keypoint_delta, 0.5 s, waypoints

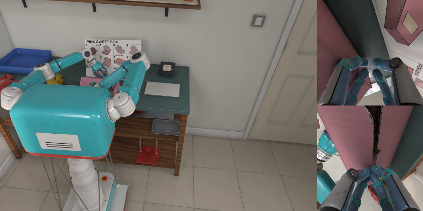R -392 864 1219, -33 49 81, -71 44 -56, 0, tips 0 -4 123, 8 0 125, 0 5 122, -6 0 124. L -372 908 1430, 46 88 9, -34 8 94, 15, tips 0 15 123, 14 0 123, 0 -13 123, -16 0 123. Base. Camera 983, 2 63 77, 100 -3 0

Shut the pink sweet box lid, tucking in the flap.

R508501532485493498486492497t500520485i468500474m500473478r531500475 L501505497491502518504500485t500501500i509500502m500483505r499500500 B500500500
